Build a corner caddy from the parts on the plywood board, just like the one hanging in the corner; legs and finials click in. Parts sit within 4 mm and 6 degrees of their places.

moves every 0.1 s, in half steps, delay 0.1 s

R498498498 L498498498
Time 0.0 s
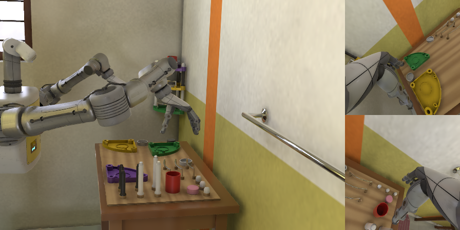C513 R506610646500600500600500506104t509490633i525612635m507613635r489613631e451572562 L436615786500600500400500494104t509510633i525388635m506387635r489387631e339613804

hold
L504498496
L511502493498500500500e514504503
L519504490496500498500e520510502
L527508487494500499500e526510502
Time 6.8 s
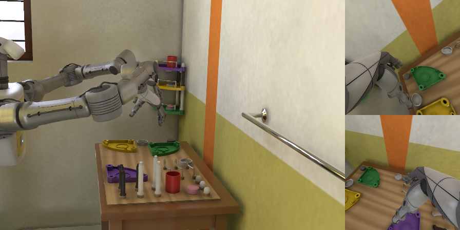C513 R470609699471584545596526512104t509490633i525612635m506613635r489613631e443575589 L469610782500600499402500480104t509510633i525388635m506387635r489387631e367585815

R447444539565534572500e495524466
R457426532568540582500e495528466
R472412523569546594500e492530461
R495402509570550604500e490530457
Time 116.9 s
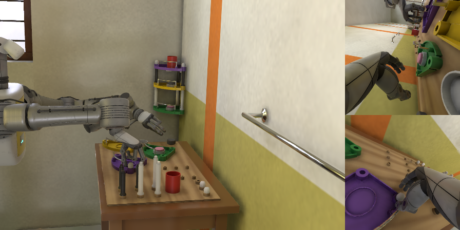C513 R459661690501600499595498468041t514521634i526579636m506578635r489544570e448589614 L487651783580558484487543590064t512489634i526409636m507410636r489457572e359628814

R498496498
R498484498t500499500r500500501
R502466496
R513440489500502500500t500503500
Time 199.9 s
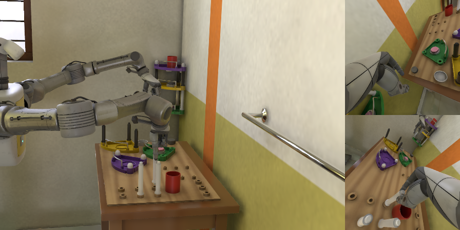C513 R485635647500600502507498600004t516535634i517564635m507548568r489546560e428580555 L473617824500600500412500548018t515473634i516425636m507453580r489457571e371582812

R502432564t501514496e529472551
R507444600t501515495i502486495e544474578
R508464624t501515495e551484596
R509486636t502517494i503484494e552494608
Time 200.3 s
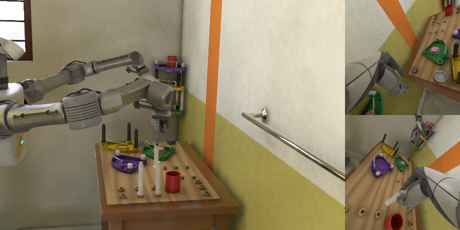C513 R486623659500600502507498600004t516535634i517564635m507548568r489546560e432575564 L473617824500600500412500548018t515473634i516425636m507453580r489457571e371582812

R509496636t502520493i504481493e547498612
R509500636t502523492i504478491e541504619
R507502634t503526490i504475489e534506623
R507502636t503529488i504472487e526510628
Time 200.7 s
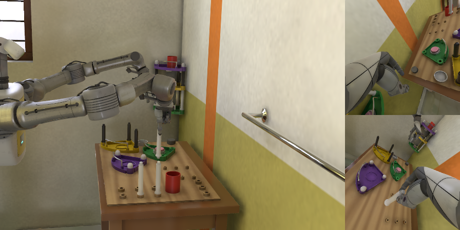C513 R488621687499600501507499600004t516536634i519564635m507548568r489546560e442573587 L473618824500600500412500548018t515473634i516425636m507453580r489457571e371582812

R509502636t503532486i506469485e517510633
R509504636t503532486e509514642
R509512632t503532486e500522645
R506530610t504531486e494530625
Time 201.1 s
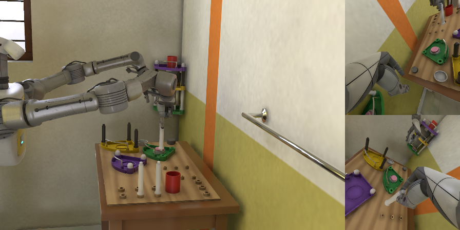C513 R490622716499600501507499600003t516537634i518563635m507548567r489546560e446575615 L473618825500600500412500548018t515473634i516425636m507453580r489457571e370582812

R504546580t503531487i505470485
R502548542t503530487
R501538514t503530488
R500522498t503529488i505471486
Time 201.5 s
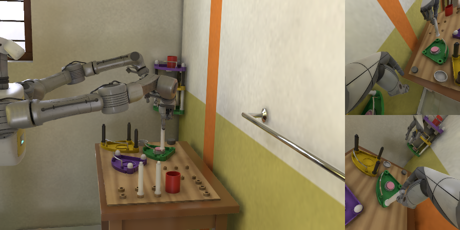C513 R491630734499600501507499600003t516537634i518564635m507548567r489546560e444580634 L473618825500600500412500548018t515473634i516425636m507453580r489457571e370582812

Rt502522492i503478491
Rt501514496i502486495m500501499r500501499
Rt501512497i502487496
Rt501513496i502488496
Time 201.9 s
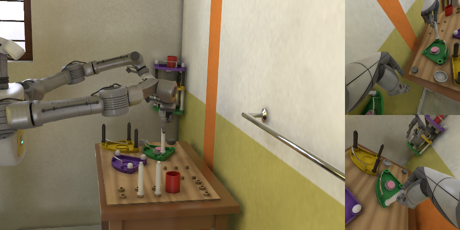C513 R491633735500600502507498600004t516536634i517564635m507549567r489547560e445582634 L473617824500600500412500548018t515473634i516425636m507453580r489457571e370582812

Rt501513496m500500501r500499501
hold
hold
Rt501514495i502487495
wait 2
Rt501514496i502486495
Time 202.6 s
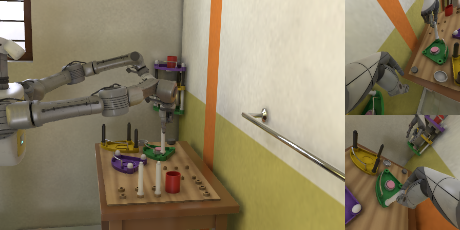C513 R491633735500600502507498600004t516536634i517564635m507549568r489546560e445582634 L473618825500600500412500548018t515473634i516425636m507453580r489457571e370582812

Rt501514496
Rt501515496
Rt502515495
Rt502515495
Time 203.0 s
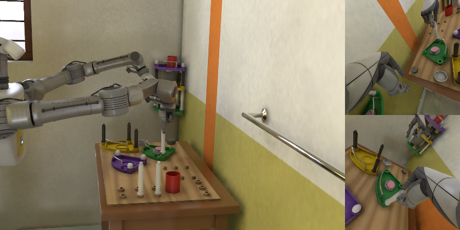C513 R491633735500600502507498600004t516536634i517564635m507549568r489546560e445582634 L473617824500600500412500548018t515473634i516425636m507453580r489457571e370582812

R498502498t502515495
R498506498t501514495
R498508498t501514495
R498506498t501514496
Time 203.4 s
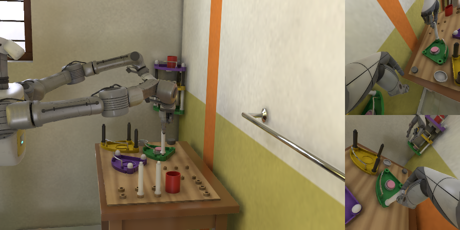C513 R491634735500600502507498600004t516536634i517564635m507549568r489546560e445583634 L473617825500600500412500548018t515473634i516425636m507453580r489457571e370582812

R498504498t501515496
R498504498t501515496
Rt501515495
R498500496t502515495
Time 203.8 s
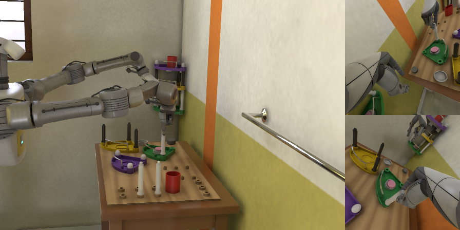C513 R491636735500600502507498600004t516536634i517564635m507549568r489546560e445584634 L473617824500600500412500548018t515473634i516425636m507453580r489457571e370582812

Rt501515495
Rt501514495
Rt501514495
R498498498t501514495
Rt501515496
Rt501515496
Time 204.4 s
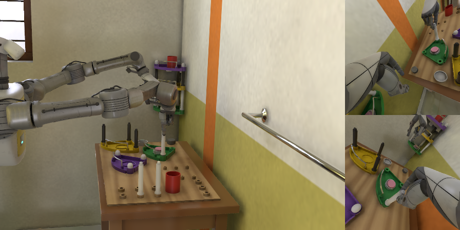C513 R492636735500600502507498600004t516536634i517564635m507549568r489546560e445584634 L473617825500600500412500548018t515473634i516425636m507453580r489457571e370582812

Rt501515496
R498502496t501515495
R500506496500500502500t501515495
R500510496t501515495
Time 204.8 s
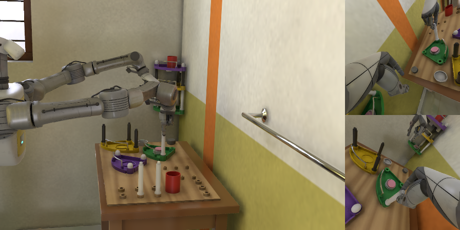C513 R492637735500600502507498600004t516536634i517564635m507549568r489546560e445584634 L473617824500600500412500548018t515473634i516425636m507453580r489457571e370582812

R498514498t501514495i502485495
R498516498t501514495
R498520496t502518494i503482493
R498520496t502521493i504479492
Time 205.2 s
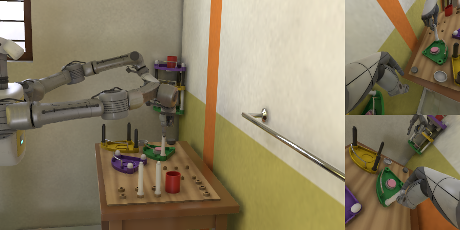C513 R492638735499600502507498600004t516536634i517564635m507549568r489546560e445586635 L473617824501600500412500548018t515473634i516425636m507453580r489457571e370582812

Rt502524491i504476490
Rt503527490i505473488
Rt504529488i501469485
Rt504531487i498469484
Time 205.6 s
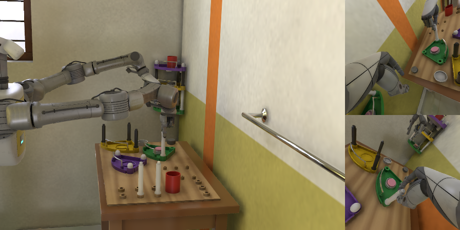C513 R492639735499600502507498600003t516537634i522563635m507549568r489546560e445586635 L473618824500600500412500548018t515473634i516425636m507453580r489457571e371582812

R496514496t505532486
R496516496t504531486i505470485
R496518496t504531487
Rt504530487
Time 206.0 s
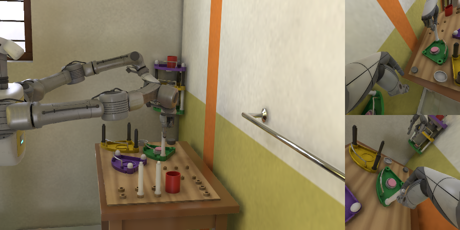C513 R492639735499600502507498600002t516538633i518563635m507549568r489546560e445586635 L473617824500600500413500548018t515473634i516425636m507453580r489457571e371582812

Rt503531486
Rt503531486
Rt503531486
R494512497t502518494i503482493
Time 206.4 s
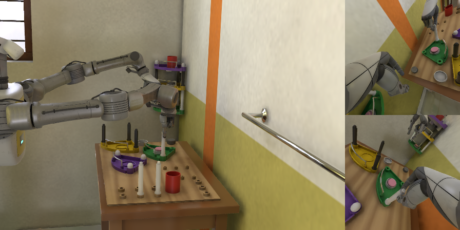C513 R492639735499600502507498600002t517538633i518563635m507549568r489546560e445587635 L473617824500600500412500548018t515473634i516425636m507453580r489457571e371582812

R494498499t500502500i500498500
R494490499t500499500i499500500e497494506
R494490499i499500500e497492506
R496492496t500500499i500500499
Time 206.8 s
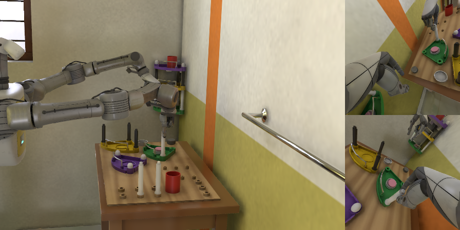C513 R492638735499600502507498600006t516535634i517565635m507549568r489546560e445586635 L473618825500600500413500548018t515473634i516425636m507453580r489457571e371582812

Ri500501499
Rt500497500i500504500
Rt498492500i499509500m500498504r500498505
R498490498t498490500i499509500m500496506r500499506
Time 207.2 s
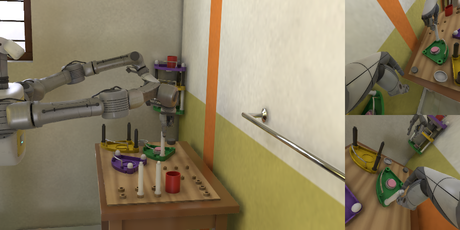C513 R492638735499600502507498600009t516533633i518568635m507549568r489546560e445585635 L473617824500600500412500548018t515473634i516425636m507453580r489457571e370582812

R498476498t499493500i499507500m500500506r500499506
R497452494m499500507r500499506
R497424490500502500500m499501506
R495408466500506500500t500500501m500500502r500499503e496450478
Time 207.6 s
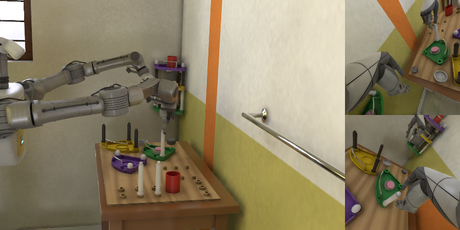C513 R492631734499600502507498600021t514525634i516576635m507547577r489544569e445583635 L473618825500600500412500548018t515473634i516425636m507453580r489457571e370582812

R493410428500510500500m500500502e499446430
R494428390500514500500m500500502r500500501e502450391
R493454368500516500500e498464370
R493478358500518500500e491476364
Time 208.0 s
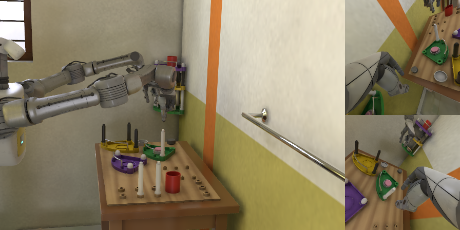C513 R491615719500600502515498599021t514525634i516577635m507547580r489543571e444571620 L473617824500600500413500548018t515473634i516425636m507453580r489457571e370582812

R492492356500520502500e481484363
R492496356500522502500e474488372
R492498354498522502500e464490377
R492498354498522502500e457492384
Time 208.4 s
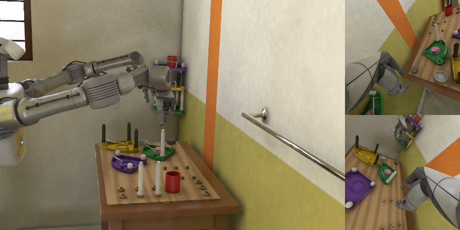C513 R490613690501600503529497596021t514525634i516577635m507547580r489544571e440566591 L473617825500600500412500548018t515473634i516425636m507453580r489457571e371582812

R492498356498522502500e451496390
R492498356500520502500e446500395
R492500354500520500500e440504401
R492508356498518500500e437510408
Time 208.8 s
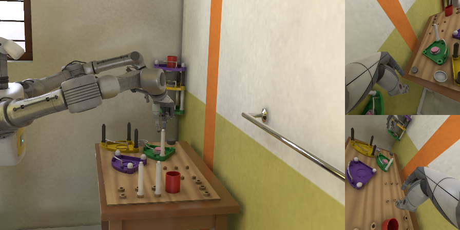C513 R489612661501600503543497590021t514525634i516577635m507547580r489544571e430564566 L473617824500600500413500548018t515473634i516425636m507453580r489457571e371582812

R493526358498518502500e438514418
R495548380498514502500e448518435
R496572414498512502500
R498574454498508500500
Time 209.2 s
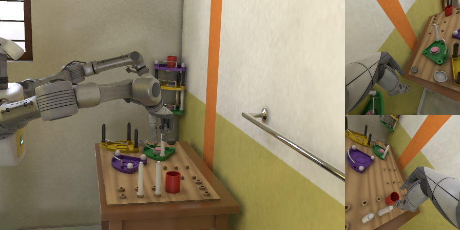C513 R488619634501600502553497584021t514525634i516577635m507547580r489544571e416566547 L473617824500600500412500548018t515473634i516425636m507453580r489457571e371582812

R498560480
R497536494
R498516500500500500500
R498504500
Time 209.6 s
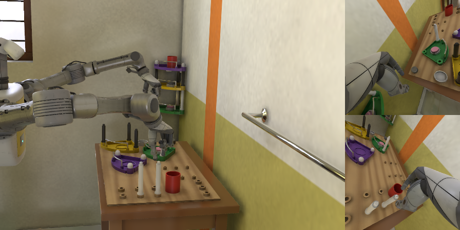C513 R488630630501600502556498583021t514525634i516577635m507547580r489544571e414571544 L473617824500600500412500548018t515473634i516425636m507453580r489457571e371582812

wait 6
R498500500
hold
hold
hold
R496520500t501504500i500499501
